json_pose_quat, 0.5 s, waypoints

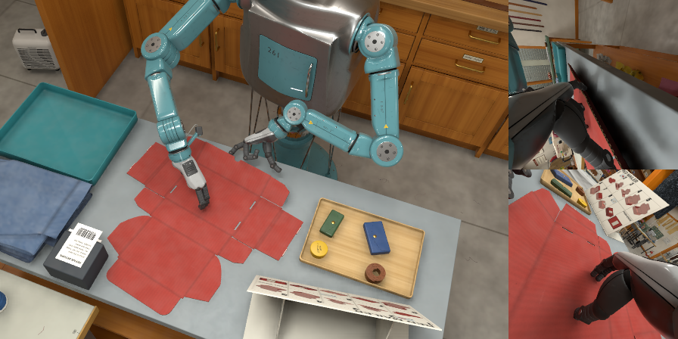R 572 -44 18, 2 1 -100, 47 88 2, 68, tips 15 5 124, 21 89 125, 4 89 125. L 415 54 40, 67 22 -71, -17 97 14, 96, tips 16 36 106, 27 -133 105, 5 -40 64. Base. Camera 1208 497 1337, -50 -28 -82, -52 85 3
{"right": {"position": [0.572, -0.044, 0.018], "rotation": [0.009, 0.241, 0.970, 0.009], "gripper": 0.068, "thumb": [0.015, 0.005, 0.124], "index": [0.021, 0.089, 0.125], "middle": [0.004, 0.089, 0.125]}, "left": {"position": [0.415, 0.054, 0.040], "rotation": [0.367, -0.053, 0.923, 0.099], "gripper": 0.096, "thumb": [0.016, 0.036, 0.106], "index": [0.027, -0.133, 0.105], "middle": [0.005, -0.040, 0.064]}, "base": [0.000, 0.000, 0.000]}

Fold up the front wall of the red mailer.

{"right": {"position": [0.568, -0.046, 0.004], "rotation": [0.006, 0.244, 0.970, 0.017], "thumb": [0.023, 0.005, 0.125], "middle": [0.004, 0.088, 0.125]}, "left": {"position": [0.496, 0.054, 0.056], "rotation": [0.216, -0.052, 0.970, 0.096], "index": [0.021, -0.130, 0.107]}}
